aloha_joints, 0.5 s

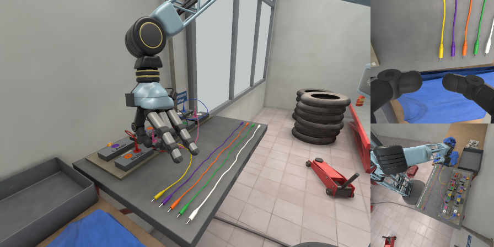R joints 32 64 63 106 -59 52 -105, 676 182 132, -6 18 -98, -95 30 12, 24, tips 0 -24 158, 30 122 159, 0 23 160, -30 124 157. Torso joints 635. Base. Camera 416 526 378, 39 -84 -39, -91 -40 -5
[0.551, 1.116, 1.101, 1.849, -1.021, 0.912, -1.839, 0.15, 0.000, -0.024, 0.158, 0.030, 0.122, 0.159, 0.000, 0.023, 0.160, -0.030, 0.124, 0.157, 0.635, 0.000, 0.000, 0.000]

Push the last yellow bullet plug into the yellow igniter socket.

[0.346, 1.202, 0.993, 1.769, -1.085, 0.969, -1.812, 0.15, 0.000, -0.025, 0.158, 0.030, 0.126, 0.156, 0.000, 0.023, 0.159, -0.030, 0.124, 0.156, 0.634, 0.000, 0.000, 0.000]
